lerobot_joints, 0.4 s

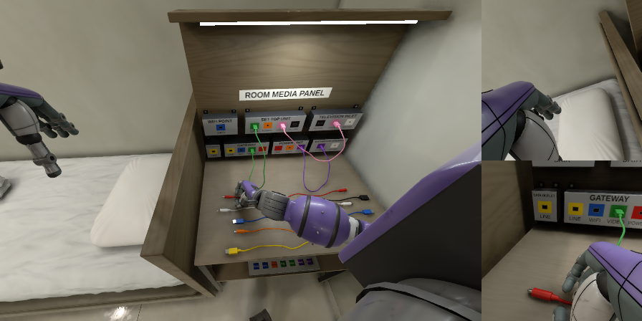R joints 16 42 -32 112 -2 -44 92, 443 -170 811, 29 47 -84, 89 -45 5, 12, tips 17 28 107, 18 66 108, 6 44 74, -10 40 66. L joints 98 45 -50 122 63 -107 61, 468 153 1187, 0 0 -100, -100 0 0, 96, tips 15 12 123, 21 -106 124, 4 -106 125, -13 -107 122. Torso joints 484. Base. Head -27 46. Camera 130 -36 1376, 62 -31 -72, -45 -89 0
{"right_j1.pos": 15.8, "right_j2.pos": 42.0, "right_j3.pos": -31.9, "right_j4.pos": 112.3, "right_j5.pos": -1.7, "right_j6.pos": -43.9, "right_j7.pos": 91.9, "right_grip.pos": 12, "right_thumb_x.pos": 17.2, "right_thumb_y.pos": 28.3, "right_thumb_z.pos": 106.7, "right_index_x.pos": 17.6, "right_index_y.pos": 66.1, "right_index_z.pos": 107.9, "right_middle_x.pos": 6.0, "right_middle_y.pos": 43.6, "right_middle_z.pos": 74.5, "right_ring_x.pos": -9.9, "right_ring_y.pos": 40.5, "right_ring_z.pos": 66.1, "left_j1.pos": 97.9, "left_j2.pos": 45.0, "left_j3.pos": -49.7, "left_j4.pos": 121.6, "left_j5.pos": 63.0, "left_j6.pos": -107.4, "left_j7.pos": 60.6, "left_grip.pos": 100, "left_thumb_x.pos": 15.1, "left_thumb_y.pos": 12.0, "left_thumb_z.pos": 123.1, "left_index_x.pos": 21.1, "left_index_y.pos": -105.7, "left_index_z.pos": 124.2, "left_middle_x.pos": 4.0, "left_middle_y.pos": -106.2, "left_middle_z.pos": 125.3, "left_ring_x.pos": -12.5, "left_ring_y.pos": -106.9, "left_ring_z.pos": 121.5, "t1.pos": 483.8, "forward.pos": 0.0, "left.pos": 0.0, "turn_left.pos": 0.0, "pan.pos": -26.8, "tilt.pos": 45.8}

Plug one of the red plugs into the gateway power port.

{"right_j1.pos": 17.6, "right_j2.pos": 40.7, "right_j3.pos": -32.6, "right_j4.pos": 110.9, "right_j5.pos": -1.3, "right_j6.pos": -44.6, "right_j7.pos": 91.0, "right_grip.pos": 12, "right_thumb_x.pos": 17.3, "right_thumb_y.pos": 28.1, "right_thumb_z.pos": 106.7, "right_index_x.pos": 17.6, "right_index_y.pos": 66.1, "right_index_z.pos": 107.8, "right_middle_x.pos": 5.7, "right_middle_y.pos": 43.8, "right_middle_z.pos": 74.4, "right_ring_x.pos": -9.9, "right_ring_y.pos": 40.5, "right_ring_z.pos": 66.2, "left_j1.pos": 97.9, "left_j2.pos": 45.0, "left_j3.pos": -49.8, "left_j4.pos": 121.5, "left_j5.pos": 63.0, "left_j6.pos": -107.3, "left_j7.pos": 60.5, "left_grip.pos": 100, "left_thumb_x.pos": 15.1, "left_thumb_y.pos": 12.0, "left_thumb_z.pos": 123.1, "left_index_x.pos": 21.1, "left_index_y.pos": -105.7, "left_index_z.pos": 124.2, "left_middle_x.pos": 4.0, "left_middle_y.pos": -106.2, "left_middle_z.pos": 125.3, "left_ring_x.pos": -12.5, "left_ring_y.pos": -106.9, "left_ring_z.pos": 121.5, "t1.pos": 483.8, "forward.pos": 0.2, "left.pos": -0.1, "turn_left.pos": 0.0, "pan.pos": -26.7, "tilt.pos": 45.8}
